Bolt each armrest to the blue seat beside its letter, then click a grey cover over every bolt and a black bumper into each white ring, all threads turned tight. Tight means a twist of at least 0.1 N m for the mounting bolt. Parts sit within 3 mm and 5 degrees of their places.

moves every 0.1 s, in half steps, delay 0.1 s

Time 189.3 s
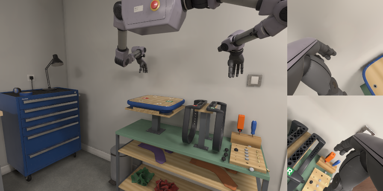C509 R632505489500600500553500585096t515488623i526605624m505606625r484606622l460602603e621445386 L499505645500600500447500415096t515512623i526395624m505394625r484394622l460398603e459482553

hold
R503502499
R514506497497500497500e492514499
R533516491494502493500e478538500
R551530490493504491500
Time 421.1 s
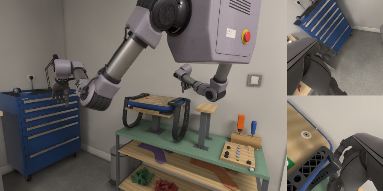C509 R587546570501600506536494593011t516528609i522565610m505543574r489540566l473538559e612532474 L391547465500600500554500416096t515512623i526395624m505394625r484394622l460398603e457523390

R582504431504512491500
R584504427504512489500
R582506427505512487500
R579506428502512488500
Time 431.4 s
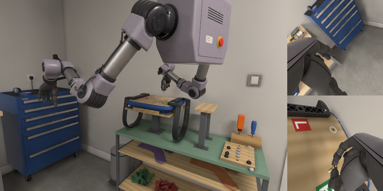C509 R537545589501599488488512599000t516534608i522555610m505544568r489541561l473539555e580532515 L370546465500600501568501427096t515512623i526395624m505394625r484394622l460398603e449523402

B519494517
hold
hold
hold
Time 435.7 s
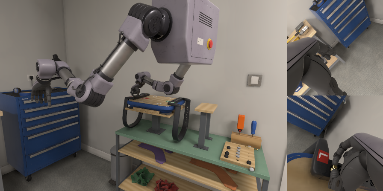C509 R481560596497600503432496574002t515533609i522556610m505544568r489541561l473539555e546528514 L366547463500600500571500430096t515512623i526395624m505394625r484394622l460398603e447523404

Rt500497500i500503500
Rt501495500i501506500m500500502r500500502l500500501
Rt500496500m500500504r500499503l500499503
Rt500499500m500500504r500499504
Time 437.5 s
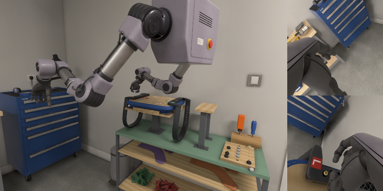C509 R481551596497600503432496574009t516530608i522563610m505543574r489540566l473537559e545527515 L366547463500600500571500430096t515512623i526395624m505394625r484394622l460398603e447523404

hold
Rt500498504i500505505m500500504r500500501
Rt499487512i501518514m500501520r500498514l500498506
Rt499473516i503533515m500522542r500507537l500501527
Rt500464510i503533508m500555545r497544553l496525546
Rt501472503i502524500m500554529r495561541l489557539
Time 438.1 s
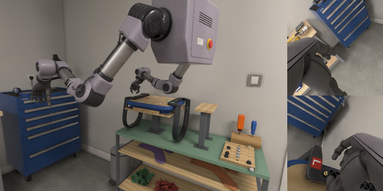C509 R481551596497600503432496574046t515511623i524589626m505553608r489541593l474535578e545527515 L366547463500600500571500430096t515512623i526395624m505394625r484394622l460398603e447523404

Rm500539509r496552517l488559517
Rt500494499m500518500r497530500
Rr499513498l496516494
Rm500504499l498507496
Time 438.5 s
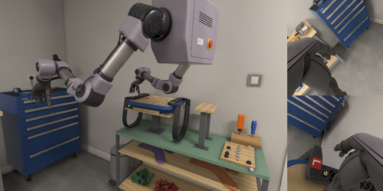C509 R481551596497600503432496574096t515489623i526606624m505604626r484602622l461597606e545527515 L366547463500600500571500430096t515512623i526395624m505394625r484394622l460398603e447523404

R501500503500498500500t500503501i500498501m500499500r500498500l500499500
R508496514500494500500t500506501i499495501m500495500r501493500l501495503
R517490528499488497500t500509501i499492501m500491500r501490500l502493504
R531482548499480497500t500510500i499491500m500490499r501490500l502493503
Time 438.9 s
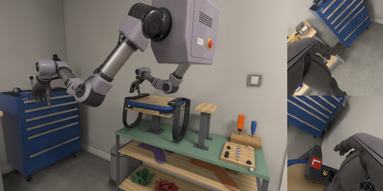C509 R482551598497600503430496571095t515493624i526602625m505603626r484601622l461597606e546526519 L366547463500600500571500430096t515512623i526395624m505394625r484394622l460398603e447523404

R542478563497474497500t500510500i499490500m500489500r501490500
R550484571497470497500t499511500i499490500m500489500r501490500l501495502
R546496565497472497500t499511500i499490500m500489500r501489500l501495501
R529518541499482497500t500506500i499490500m500489500r500495500l501496500
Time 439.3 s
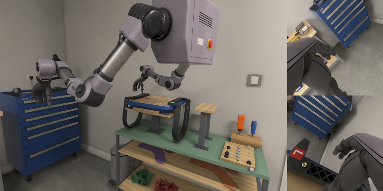C509 R491547611499600501418499557068t515506624i524589626m505589625r486588622l463588610e554519534 L366547463500600500571500430096t515512623i526395624m505394625r484394622l460398603e447523404

R509532514t500504500i500496500m500495500r500495500
R501526498500500500500t500504500i500496500m500496500r500497500l501497499
R499510497i500499500m500499500r500497500l501497500
Rt500499500r500499500l500499500
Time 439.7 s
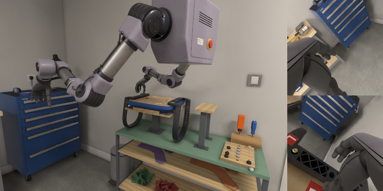C509 R493552614500600500415500553054t515512624i524582625m505581625r486581622l465582609e555518535 L366547463500600500571500430096t515512623i526395624m505394625r484394622l460398603e447523404

Rt500499500r500499500l500499500
Rt500504500i500497500m500499500
Rt500501500i500499500
R500502500t500503500i500498500m500499500
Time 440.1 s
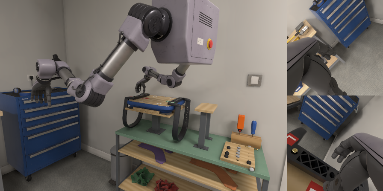C509 R493552614500600500415500553051t515514624i523580626m505580625r486580622l465581609e555518535 L366547463500600500571500430096t515512623i526395624m505394625r484394622l460398603e447523404

R500510500t500499500i500501500
R498520499i500501500
R498530499i500501500
R498534499499498502500m500501500
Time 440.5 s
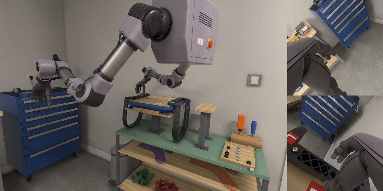C509 R493555614500600500415500553051t515514624i523580626m505579625r486580622l465581609e554519534 L366547463500600500571500430096t515512623i526395624m505394625r484394622l460398603e447523404

R500532500i500499500
R500524500500500500500
R500514500
hold
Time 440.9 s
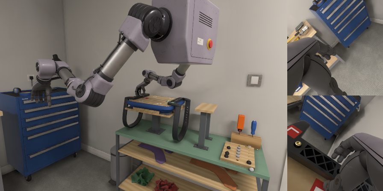C509 R493561614500600499415500552051t515514624i523580626m505580625r486580622l465581609e554519534 L366547463500600500571500430096t515512623i526395624m505394625r484394622l460398603e447523404

hold
Rt500502500i500498500m500498500r500498500l500498500
Rt500505500i499495500m500495500r500495500l501495500
Rt500509500i499492500m500492500r501492500l502492500
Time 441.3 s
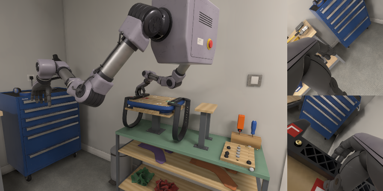C509 R493561614500600500415500552048t515515624i523577626m505578625r486578622l465578609e554519534 L366547463500600500571500430096t515512623i526395624m505394625r484394622l460398603e447523404

Rt500511500i499490500m500490500r501490500l502490500
Rt500511500i499489500m500489500r501489500l502490500
Rt500501500i500499500
Rt501505499i500498499m500500499r500498499l500498500
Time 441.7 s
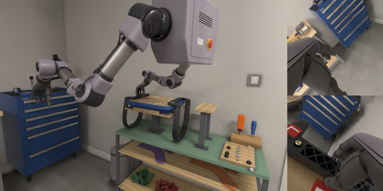C509 R492561614500600500415500552035t514520625i522570626m505569626r487569623l468567609e554519534 L366546463500600500571500430096t515512623i526395624m505394625r484394622l460398603e447523404

Rt501512497i500497498r500497499
Rt502517496i500494498m500501498
Rt501514497m500499499r500498499
Rt501514497i499492499m500496499l500498500
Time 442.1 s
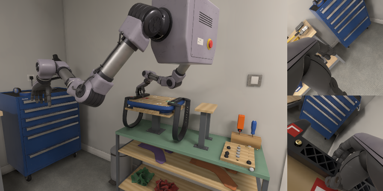C509 R493561614500600500415500552034t515522624i523571625m505571625r487570622l468567609e554519534 L366547463500600500571500430096t515512623i526395624m505394625r484394622l460398603e447523404

hold
Rr500498499
hold
R494500498
R493500497500498500500
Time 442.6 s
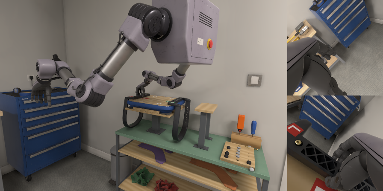C509 R493561614500600500415500553034t515522624i523570626m505570625r487570621l468566609e554519534 L366547463500600500571500430096t515512623i526395624m505394625r484394622l460398603e447523404

R491500496
R491502495500498500500r500499500
R491502495500498500500
R491502495
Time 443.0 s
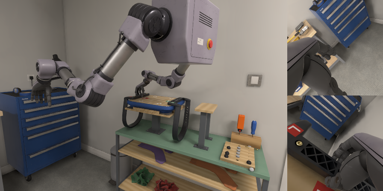C509 R491561613500600500414500551034t515522624i523570626m505570625r487570622l468566609e553519533 L366547463500600500571500430096t515512623i526395624m505394625r484394622l460398603e447523404

R493500497500498500500
hold
hold
hold
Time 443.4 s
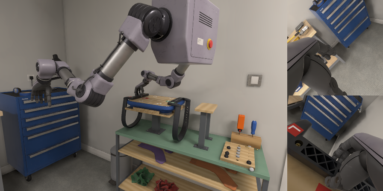C509 R490561613500600500414500551034t515522624i523570626m505570625r487570622l468565609e552519533 L366547463500600500571500430096t515512623i526395624m505394625r484394622l460398603e447523404

hold
R498502499500498500500
R498502499500496500500
hold
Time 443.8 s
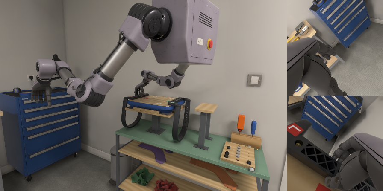C509 R490561613500600500413500550034t515522624i523570626m505570625r487570622l468565609e552519533 L366547463500600500571500430096t515512623i526395624m505394625r484394622l460398603e447523404

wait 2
Rt500513497m500498500
R498500499t500506499i500496499m500499500
Rt500499500i500501500m500500499r500501500
Rm500501500l500501500
Ri500501500
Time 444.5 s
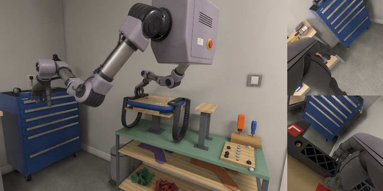C509 R490561613500600500413500549037t515520625i523571626m505571625r487571622l468565609e552519534 L366547463500600500571500430096t515512623i526395624m505394625r484394622l460398603e447523404

Rt501500500i500501500m500502500r500502500l500502500
Rt500499500i500502500m500502500r500502500l499502500
Rt500495500i501506500m500505500r499506500l499506500
Rt500493500i501507500m500506501r499507500l498510500
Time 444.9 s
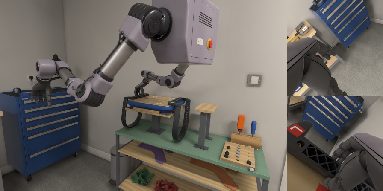C509 R490561613500600500413500549041t515518625i523574626m505574625r487574622l467569609e552519534 L366547463500600500571500430096t515512623i526395624m505394625r484394622l460398603e447523404

Rt500496500m500505500l498511500
Rt500499500
hold
hold
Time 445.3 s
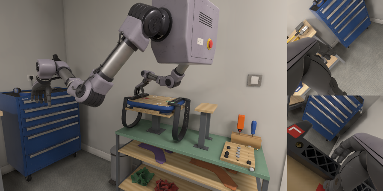C509 R490561613500600500413500549050t515514625i523579626m505579625r486579622l465579609e552519534 L366547463500600500571500430096t515512623i526395624m505394625r484394622l460398603e447523404

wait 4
R500494500
R500488500
R500470500
R500452500
R500454500
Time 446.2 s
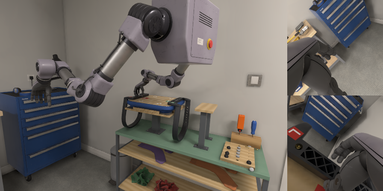C509 R490557613500600500413500549050t515514625i523579626m505579625r486579622l465579609e552518534 L366547463500600500571500430096t515512623i526395624m505394625r484394622l460398603e447523404

R502476501
hold
hold
hold
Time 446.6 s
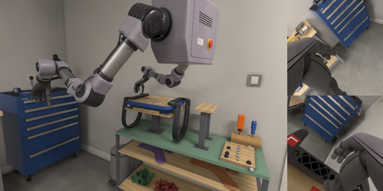C509 R490552613500600500413500549050t515514625i523579626m505579625r486579622l465579609e552518535 L366547463500600500571500430096t515512623i526395624m505394625r484394622l460398603e447523404

R506510511
R515522523
R520532531
R518538531
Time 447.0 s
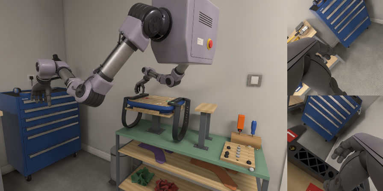C509 R492556617500600499413500549050t515514625i523579626m505579625r486579622l465579609e553516537 L366547463500600500571500430096t515512623i526395624m505394625r484394622l460398603e447523404

R510534519
R504524506
R498514499
R494506498
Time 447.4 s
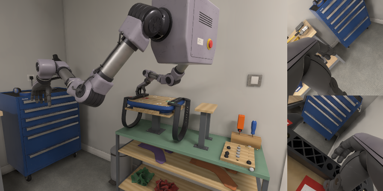C509 R494561619500600499413500549050t515514625i523579626m505579625r486579622l465579609e553515538 L366547463500600500571500430096t515512623i526395624m505394625r484394622l460398603e447523404

R492500499
R494500498
R496500499
R496500499
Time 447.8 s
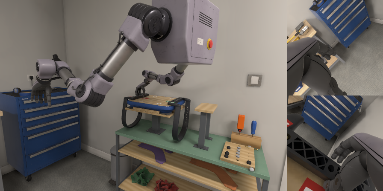C509 R493561619500600500413500549050t515514625i523579626m505579625r486579622l465579609e552515538 L366547463500600500571500430096t515512623i526395624m505394625r484394622l460398603e447523404

Rt500501500
R496500499
Rt501502500
hold
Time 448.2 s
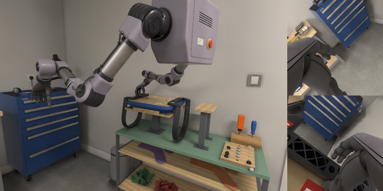C509 R492561619500600500413500549051t514513625i523579626m505579625r486579622l465579609e552515538 L366547463500600500571500430096t515512623i526395624m505394625r484394622l460398603e447523404

Rt501503500
hold
Rt501504499
hold
hold
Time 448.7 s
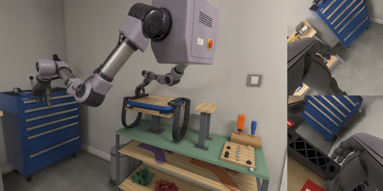C509 R492561619500600500413500549049t515515624i523579626m505579625r486579622l465579609e552515538 L366547463500600500571500430096t515512623i526395624m505394625r484394622l460398603e447523404

R503498499t501502500
R506494496
R508484497
R505474498t500499500
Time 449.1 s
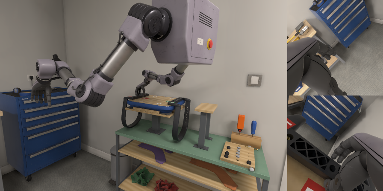C509 R493560618500600500413500549048t516516624i523579626m505579625r486579622l465579609e553516537 L366547463500600500571500430096t515512623i526395624m505394625r484394622l460398603e447523404

R502462501
R500456500
R500468500
hold
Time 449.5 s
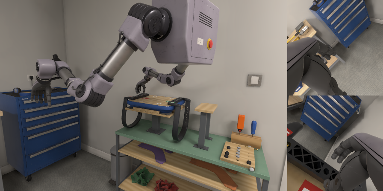C509 R493552618500600500413500549049t515515624i523579626m505579625r486579622l465579609e554515538 L366547463500600500571500430096t515512623i526395624m505394625r484394622l460398603e447523404

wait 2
Rt499499501i500501500m500499500
Rt500493501i501507501m500490497r501494498l500499500
Rt500484501i502517501m500472479r502477488l503484497
Rt500477499i502521499m500467460r503462465l507463482
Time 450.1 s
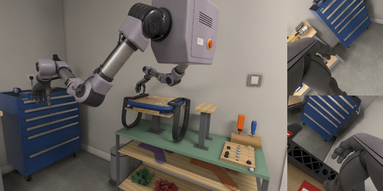C509 R493552618500600500413500549052t515511625i524584626m505572623r487575620l465578609e554515538 L366547463500600500571500430096t515512623i526395624m505394625r484394622l460398603e447523404

Rt500479498i502518498m500479461r502468455l508461461
Rm500493473r500486460l504477455
Rm500499488
Rm500499494r500500492l500500490
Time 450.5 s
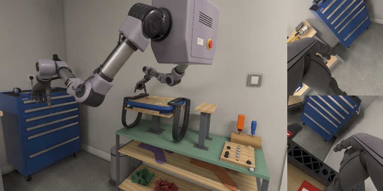C509 R493552618500600500413500549071t515488623i526605625m505544579r489539571l473537566e554515538 L366547463500600500571500430096t515512623i526395624m505394625r484394622l460398603e447523404

Rm500499497r500500497l500501497
hold
Rm500500499
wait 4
R502494488t500506501i500495501
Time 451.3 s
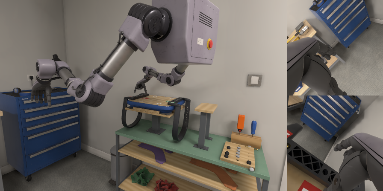C509 R493552618500600500413500549072t515488623i526605624m505543574r489540566l473538560e554515538 L366547463500600500571500430096t515512623i526395624m505394625r484394622l460398603e447523404

R508488473t500510501i499492501
R514482454t500512501i499489501
R517476438t500511499i499490500
R520470426t500511494i499490496
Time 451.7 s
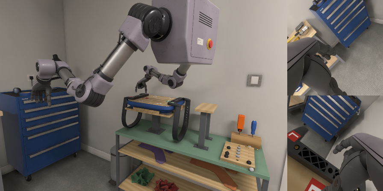C509 R496549609500600500413500549053t515501624i525593626m505543574r489540566l473538560e559521533 L366547463500600500571500430096t515512623i526395624m505394625r484394622l460398603e447523404

R520468422t500511489i499490491
R518474432t500510486i499490487
R516480448t500510490i499491488
R509488471t500510495i499491493
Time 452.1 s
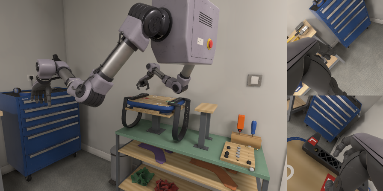C509 R500543595500600500413500550032t515515610i524579613m505543574r489540566l473538560e565528526 L366547463500600500571500430096t515512623i526395624m505394625r484394622l460398603e447523404

R504496491t500511498i499490497
Rt500507499i499490499
Ri500495500
Ri500495500
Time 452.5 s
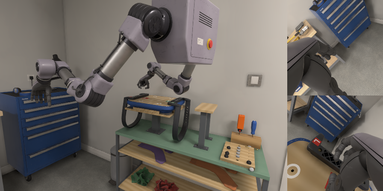C509 R500542594500600500413500549016t516525608i523568610m505543574r489540566l473538560e566528525 L366547463500600500571500430096t515512623i526395624m505394625r484394622l460398603e447523404

Ri500496500 B499500500
Rt500501500 B495498499
R500500500t500503500 B488495498
Rt500502500 B479492496
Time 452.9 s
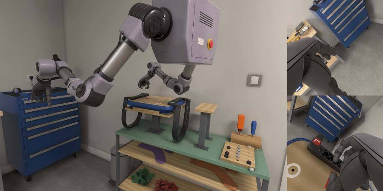C509 R502542593500600500413500550013t516526608i522564610m505543574r489540566l473538560e568528524 L368546463500600500571501430096t515512623i526395624m505394625r484394622l460398603e449523403

Rt500502499i500497499m500500499r500500499l500500499 B470489494
Rt500501500i500501500m500501500r500501500 B462486493
Ri500499500m500500501r500501500 B457484492
Rt500501500i500501500m500500501r500500501 B450481491
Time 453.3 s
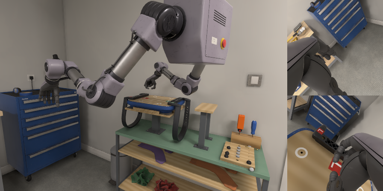C509 R520542588500600500414500551011t516528608i522563609m505544574r489541566l473538559e584528518 L383546460500600500570500428096t515512623i526395624m505394625r484394622l460398603e463523399

Rt500501500l500500501 B444479490
Ri500501500r500499500 B439477489
B437477488
B434476488
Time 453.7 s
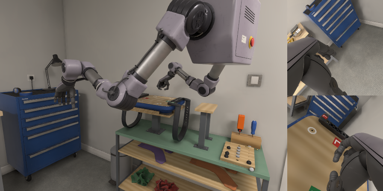C509 R549542577500600500416500554010t516529608i522564609m505544575r489540566l473538560e611528505 L408546454500600500567500426096t515512623i526395624m505394625r484394622l460398603e486523390

B433475488
B432475488
B433475487
B435476488
